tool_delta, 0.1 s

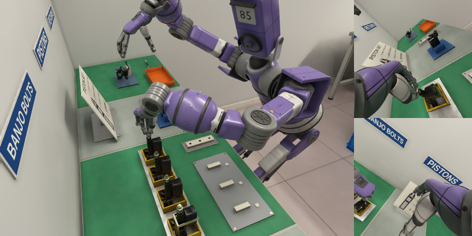R -159 309 844, 0 100 0, -94 0 -35, 96, tips 15 -12 123, 21 106 124, 4 106 125, -13 107 122. L -131 543 656, -10 99 -7, 49 -1 -87, 7, tips 15 -33 124, 24 -57 126, 6 -54 125, -10 -43 56. Base. Camera 1491, -2 59 80, 100 4 0

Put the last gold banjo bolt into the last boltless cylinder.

R500500500 L500500501500500497493t500499500i500501500m500501500r500500500 B500500500
